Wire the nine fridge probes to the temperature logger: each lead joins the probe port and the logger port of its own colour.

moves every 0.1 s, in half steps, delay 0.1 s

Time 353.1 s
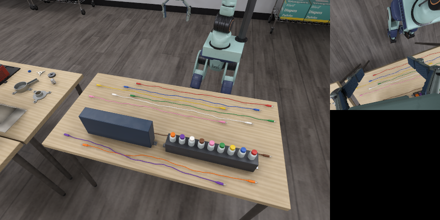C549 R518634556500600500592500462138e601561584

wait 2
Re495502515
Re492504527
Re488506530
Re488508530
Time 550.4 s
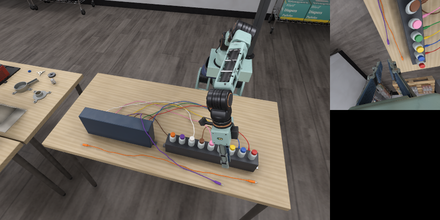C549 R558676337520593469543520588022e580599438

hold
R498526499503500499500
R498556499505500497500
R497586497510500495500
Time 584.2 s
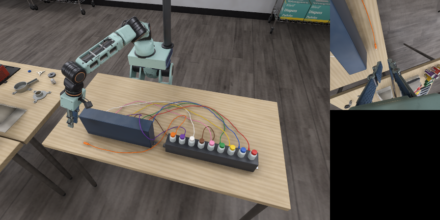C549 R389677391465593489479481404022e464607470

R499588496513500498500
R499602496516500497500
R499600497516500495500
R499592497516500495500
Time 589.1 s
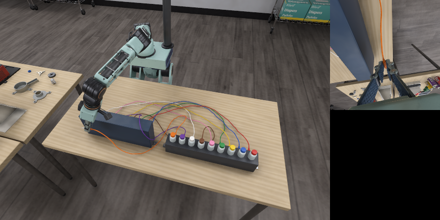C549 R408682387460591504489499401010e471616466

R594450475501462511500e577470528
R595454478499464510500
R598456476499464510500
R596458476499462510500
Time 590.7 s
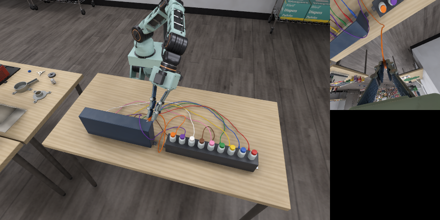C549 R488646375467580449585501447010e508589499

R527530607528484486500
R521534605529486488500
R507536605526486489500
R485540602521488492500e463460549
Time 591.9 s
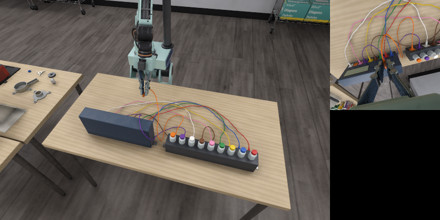C549 R470670433491595470596500471010e479562532

R410552545
R410556532
R410560520502500501500
R407564510
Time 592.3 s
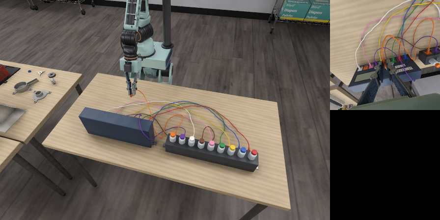C549 R451681443492595470596500473010e472561532

R406564504502500501500
R407566502
R408568498502498501500e461530416
R411568489
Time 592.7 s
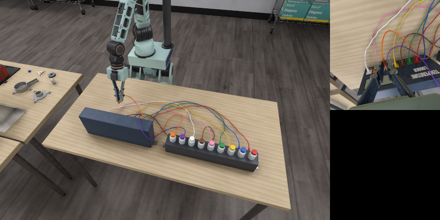C549 R431695445492596472596500473010e469566516

R425568478
R440566464
R463554459
R480540462500500500500
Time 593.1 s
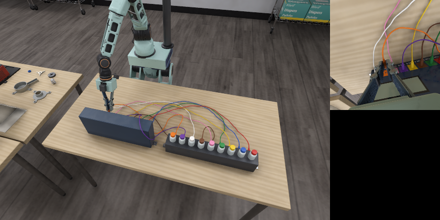C549 R414710440492596473597500474010e457575499

R492524472
R498510487
R499500497
hold
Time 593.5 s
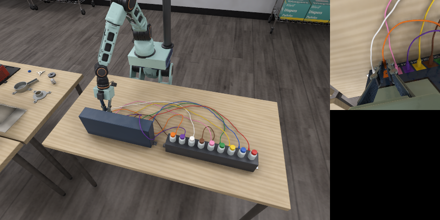C549 R411717434492596473597500474010e454580492

hold
hold
R494496498502502501500
R489492496502504501500
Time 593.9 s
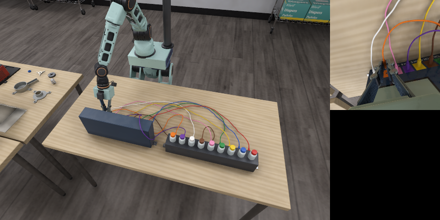C549 R411716434492596473596500474010e454580492

R490494493
R493498487
R496500486
R497500489
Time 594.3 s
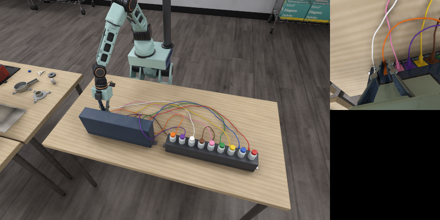C549 R409716432492596474596501472010e455581491

R499500489
R499500491
hold
R497498495
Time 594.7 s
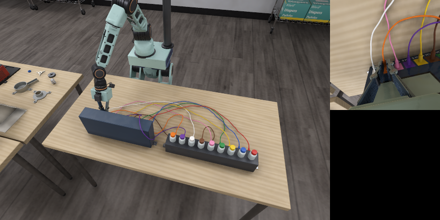C549 R409716430492596474596501472010e456582490

hold
hold
R495498488
R493498481
R492498472
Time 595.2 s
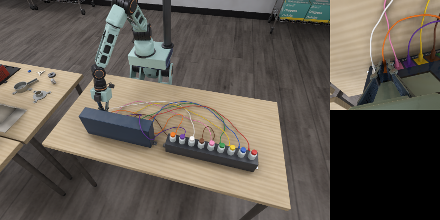C549 R409716430492596474596500472010e456583489

R493500470
R491500470
R493498477
R497496491
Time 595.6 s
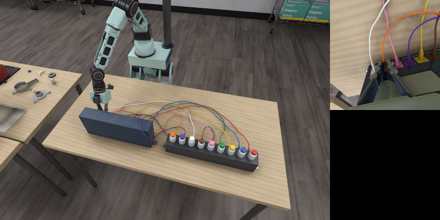C549 R408716428492597476596501472011e456585487

R501496503
R503496505
R502496507
hold
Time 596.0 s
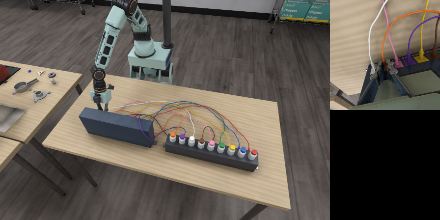C549 R408716428491596473596501472011e456583488

hold
hold
R502496507500500500511
hold
R501498503
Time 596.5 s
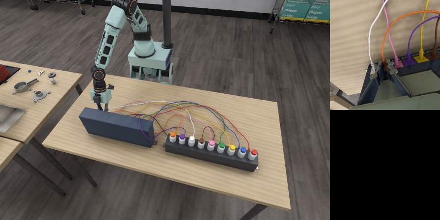C549 R408716428491596473596501472013e455583489

hold
R501492504
R504470514
R507446525e526468538
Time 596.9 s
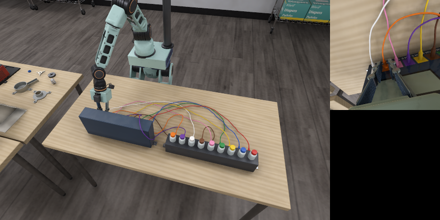C549 R408715429491596473596501472022e456582490

R509424532498500499500e533456556
R511408539497500501528e532448573
R512400542
R512404542500500500500
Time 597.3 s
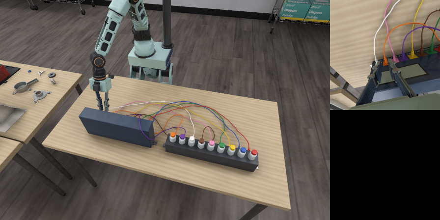C549 R410699435491595472596501472022e462573502

R509410538498500499500
R507426532
R507444525
R504466514
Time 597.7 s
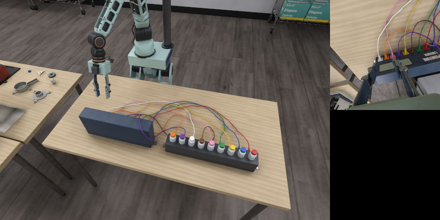C549 R413680444491595470596500472050e464564521

R501486504
hold
hold
hold
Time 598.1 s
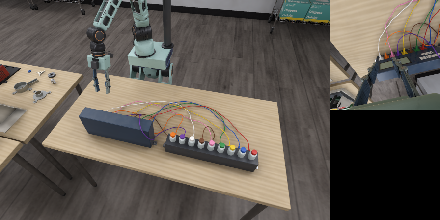C549 R413676445491595470596500472050e464562526

hold
R500500500499500502500
hold
hold
hold
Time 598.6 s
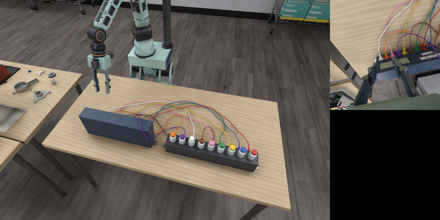C549 R413676445490595470596501472050e464562526

hold
hold
hold
hold
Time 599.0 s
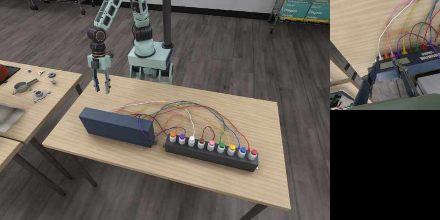C549 R413676445490595470596501472050e464562526

hold
hold
hold
hold
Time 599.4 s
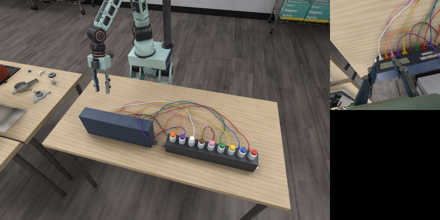C549 R413676445490595470596501472050e464562526

done
